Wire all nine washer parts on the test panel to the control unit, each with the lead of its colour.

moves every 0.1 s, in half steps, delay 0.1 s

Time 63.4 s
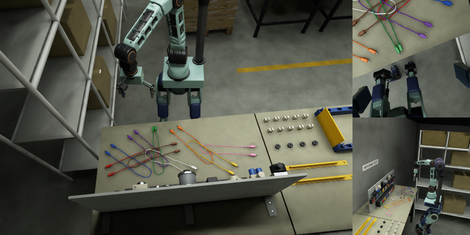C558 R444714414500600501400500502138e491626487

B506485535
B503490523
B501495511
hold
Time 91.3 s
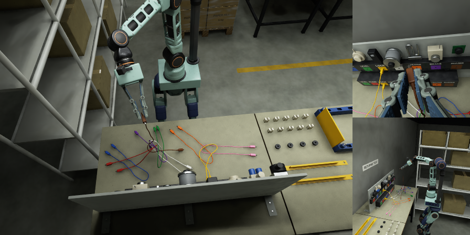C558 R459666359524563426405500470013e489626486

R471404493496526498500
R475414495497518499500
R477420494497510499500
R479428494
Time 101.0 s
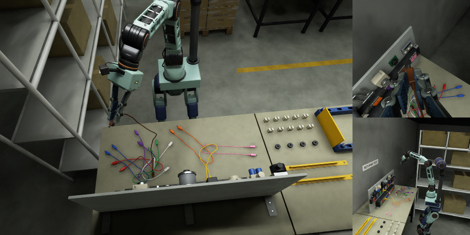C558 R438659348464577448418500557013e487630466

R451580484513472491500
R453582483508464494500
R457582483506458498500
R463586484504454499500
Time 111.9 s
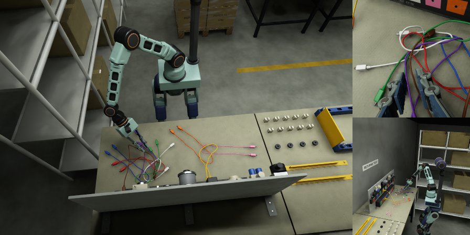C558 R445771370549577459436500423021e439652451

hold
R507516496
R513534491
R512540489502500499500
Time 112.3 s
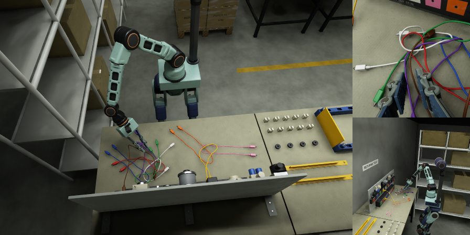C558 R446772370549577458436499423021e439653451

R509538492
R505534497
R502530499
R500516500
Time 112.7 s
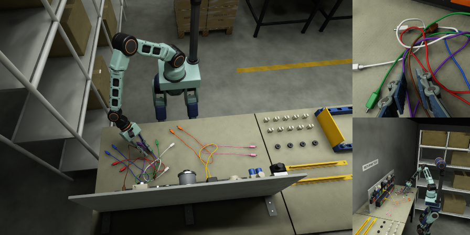C558 R448780368550577459436500423021e436658447

hold
hold
R500500500500500500480
hold
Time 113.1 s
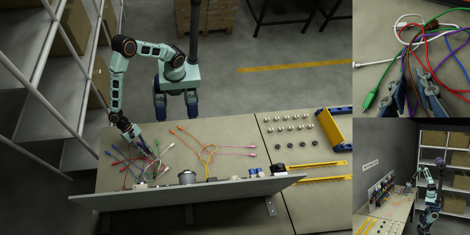C558 R448782368550577459436500423021e435660446

hold
hold
hold
hold
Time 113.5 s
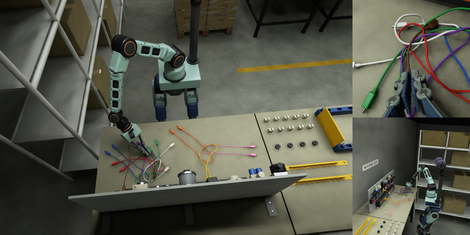C558 R448782368550576459436500423003e435660446

hold
hold
R512480492501502502500
R523462484503502505500
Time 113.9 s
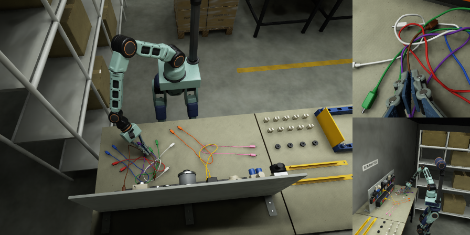C558 R448782368549577459436500423003e435660446

R532452479506504508500
R532450476508506509500
R533454473508506509500
R535458470508508509500
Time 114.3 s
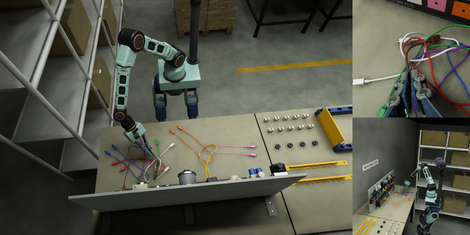C558 R455772363543581461433500426003e445651446

R538466463511512509500
R541470461512514511500
R542476458512518511500
R539480455512522511500
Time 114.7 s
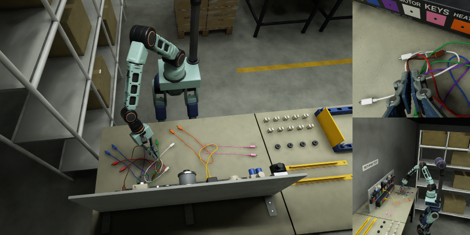C558 R463764355533587464426500432003e459646443

R537484451511528509500
R536488450511532509500
R533488449513536508500
R536486450513540506500
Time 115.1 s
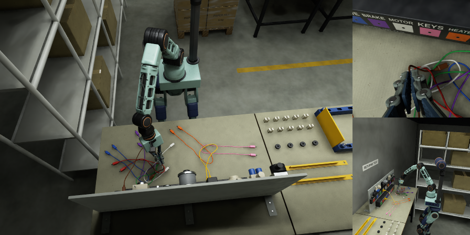C558 R471761344519592467413500450003e474645437

R538478456513542506500
R538470463511542505500
R539462469509540503500
R538460475508534502500
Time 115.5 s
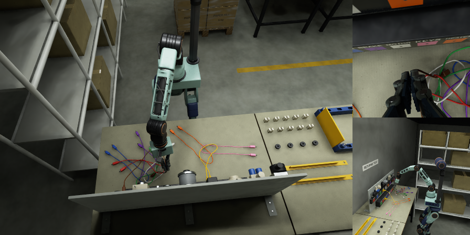C558 R479755335506596472402500479003e489648431

R536458478504520499500
R532462483
R519478489
hold
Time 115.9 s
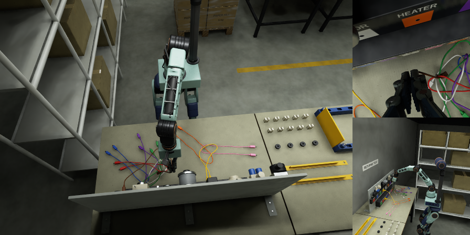C558 R487747330502597474400500491003e497650430

hold
hold
hold
hold
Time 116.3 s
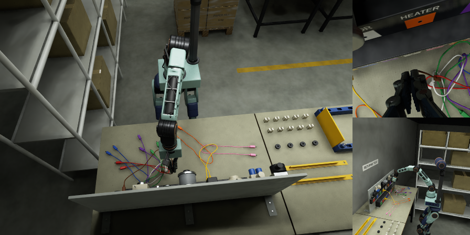C558 R487747330503597474400500491003e497650430

hold
hold
hold
R488514508
R476530518
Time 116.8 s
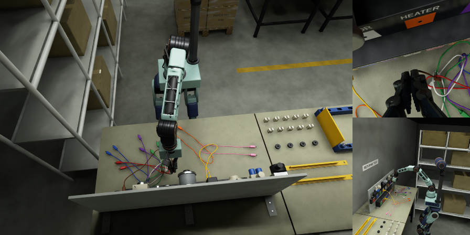C558 R487747330503597474400500491003e497650430

R471536524e495496503
R470532527
R467522534
R465510538
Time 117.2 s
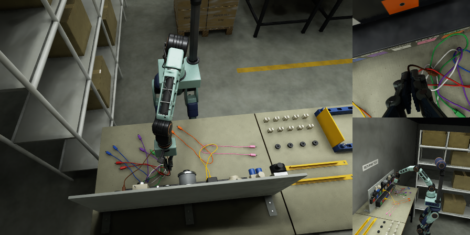C558 R480754336503597474400500491003e496649431

R467500541
R468496543
R468488543
R469482540503500501500
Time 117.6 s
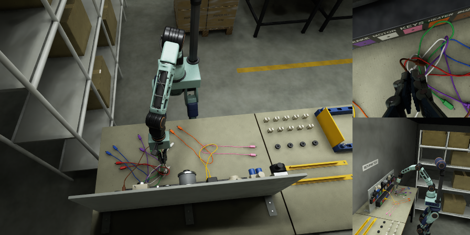C558 R473754345503596474400501491003e492644436

R474472534506500501500
R479462526
R486454519506500501500
R493450514506500501500
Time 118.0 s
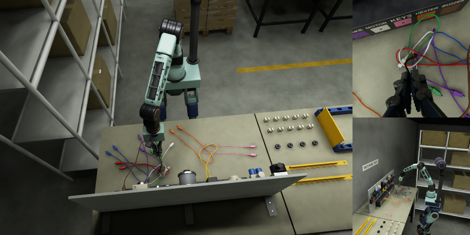C558 R467747352502597476400500491003e490640443

R498448508506500501500
R500446507506500501500
R502448506504500499500
R501448504504500499500
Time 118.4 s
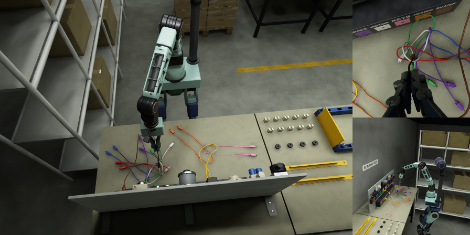C558 R467735354502598480400500491003e490637447

R502448503504500499500
R503454505
R502474503503500501500
R500490500
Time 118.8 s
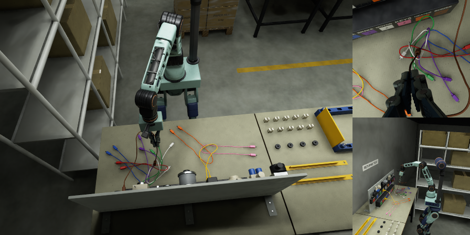C558 R467725355502598482400500491003e490636449

R499500498
hold
hold
hold
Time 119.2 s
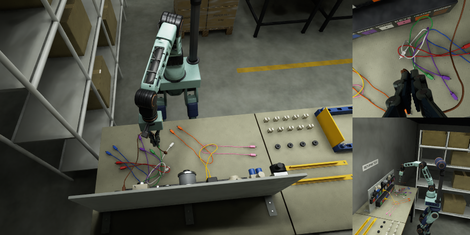C558 R467724355502599483400500491003e490636449

hold
hold
hold
hold
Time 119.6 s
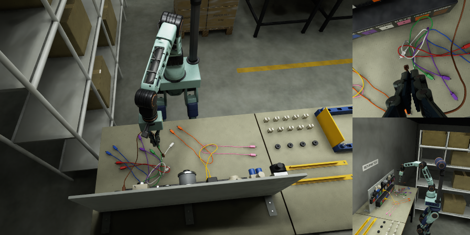C558 R467724355502599483400500491003e490636449

hold
hold
hold
hold
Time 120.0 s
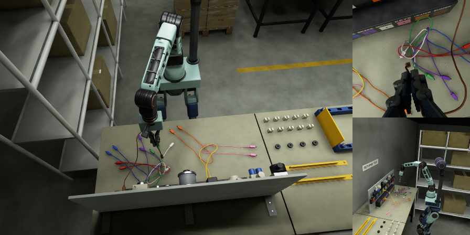C558 R467724355502599483400500491003e490636449

hold
hold
hold
hold
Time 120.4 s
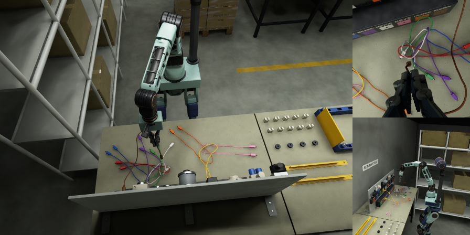C558 R467724355502599483400500491003e490636449

hold
hold
hold
R527512501497482499500
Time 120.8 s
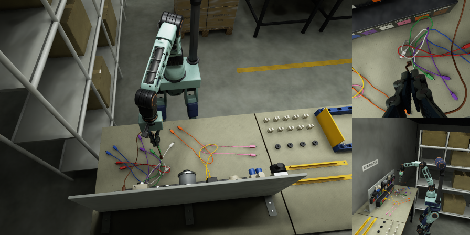C558 R467724355502599483400500491003e490636449

R554524505494462499500
R565532504492448498500
R566536502491438497500
R560542501492436496500
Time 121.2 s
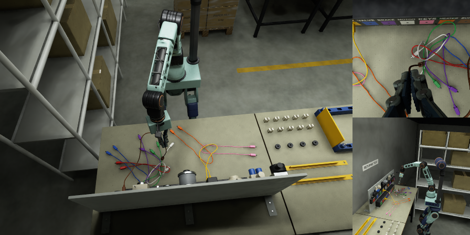C558 R479730356508598480408500461003e490635451

R557546498492434496500
R552552494493436493500
R548558489494440492500
R543558488496452493500
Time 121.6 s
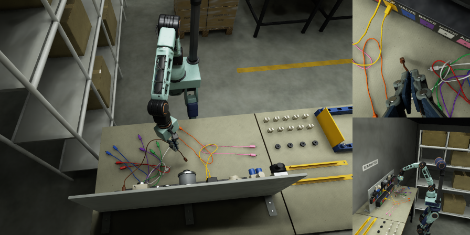C558 R491741355522596483437500422003e488637447

R532556491497468495500
R503546501495484496500
R473540511494494492500
R456540517494498487500e469506497
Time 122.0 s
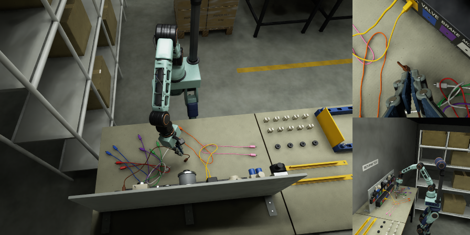C558 R495753354529594485455500411003e485642440

R453544519493500486500e461510495
R456546520493500486500
R454546521493498486500
R456550520492498484500
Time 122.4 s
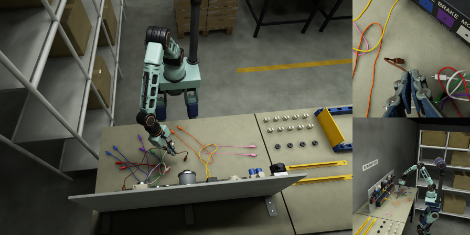C558 R485762358540590481456500410003e476644438

R457550519492498484500
R459552518493498486500
R461554517494498487500
R468554514496498491500
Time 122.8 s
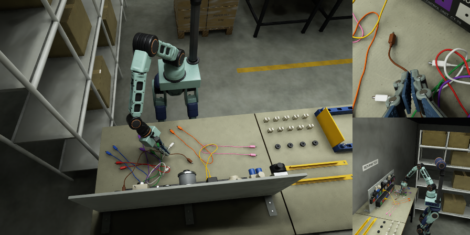C558 R476774362550583476457500410003e462650436

R476546511497500495519
R487528506
R495510503
hold
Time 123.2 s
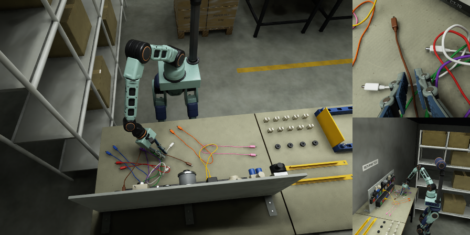C558 R471782364554581475458500409022e453657433

R500498500500500500512
R500488500
R502474499
R509456496
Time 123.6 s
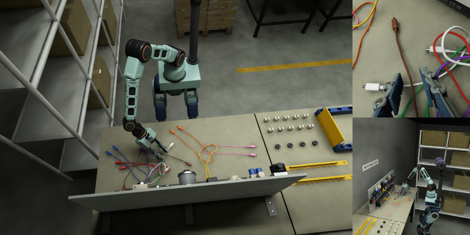C558 R471780364554581475458500409034e453656434

R516448494
R512466497
R503488498
hold
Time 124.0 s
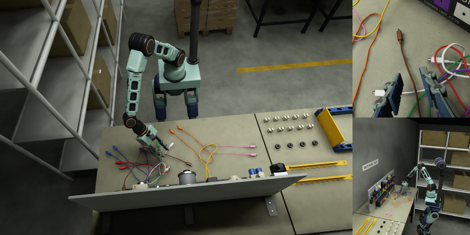C558 R474772364553581475458500409034e457651437

hold
R503476501
R504452499
R509448499499500498500
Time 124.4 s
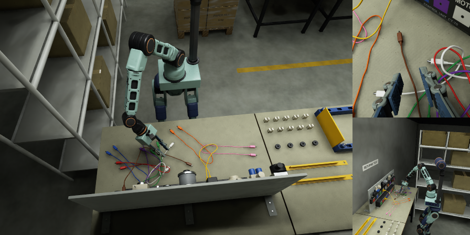C558 R474768363553581475458500409034e458650438

R516460494
R529474490501502497500
R542482487499502496500
R553496482
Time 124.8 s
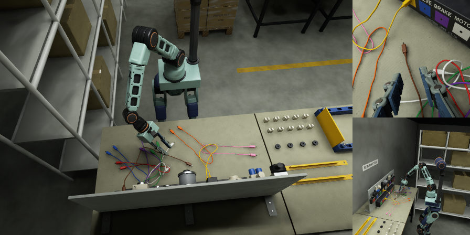C558 R479760362554580474457500410034e462646442

R562506478498502497500
R571518477497502495500e518508481
R569526478497502495500
R559532480498502497500
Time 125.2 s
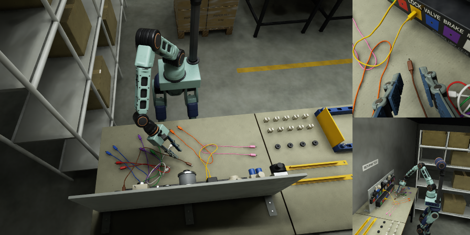C558 R493763357557578472456500410034e465646439

R543534486
R524540493
R509540496499502498500
R502526499
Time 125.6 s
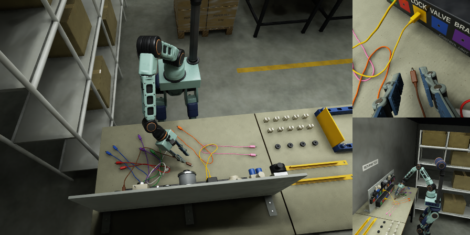C558 R501771354557577471455500411034e466651433

R500508500500500500500
R500500500
hold
R502502499
R508516497
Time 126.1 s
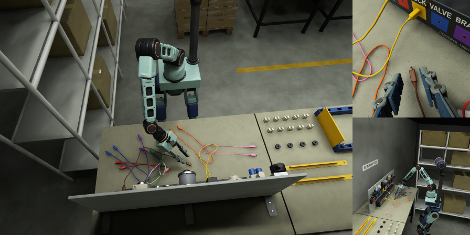C558 R501773354557577471455500411034e465653432

R516532494500502500500
R516540494
R511540495500502500500
R508536497
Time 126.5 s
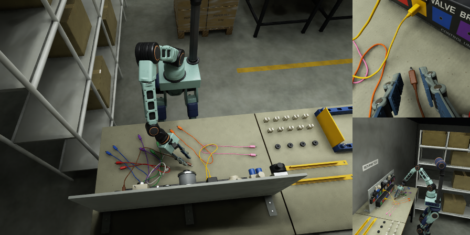C558 R504779353557577471454500411034e464656428

R502532499
R499518498
hold
hold
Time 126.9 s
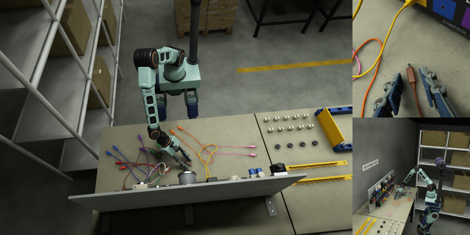C558 R504786353557577470454500411034e462661425

R500498500500500500466
hold
hold
hold
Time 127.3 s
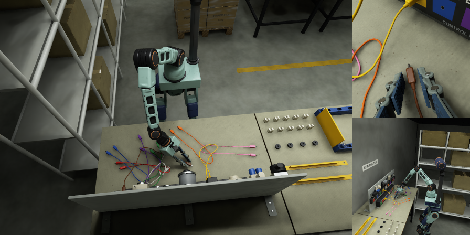C558 R504785353557577470454500411021e462661425

hold
hold
hold
hold
